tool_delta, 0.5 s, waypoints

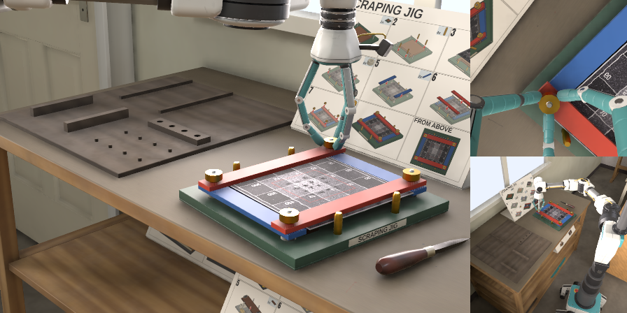R 171 448 1248, 0 100 0, -63 0 -77, 23, tips 0 -17 198, 16 10 199, -16 9 198. Base. Camera 508, 0 36 93, 100 0 0

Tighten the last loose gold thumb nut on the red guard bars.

R500500500500500554483t500512496i481490494m517489494 B500500500
